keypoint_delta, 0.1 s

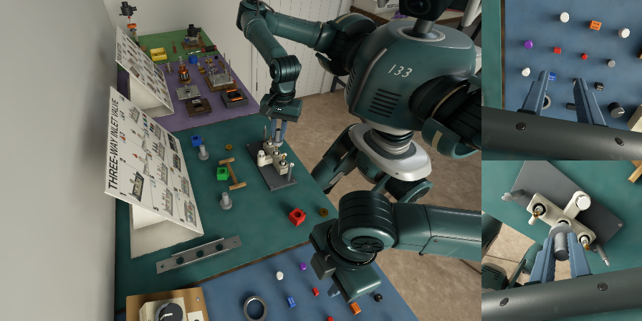R 102 487 590, -1 100 -1, -92 0 38, 17. L 149 485 162, 0 100 0, 33 0 -94, 34. Base. Camera 617, -2 71 70, 100 3 0

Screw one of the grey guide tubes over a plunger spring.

R502508507494500503506500498 L500500500
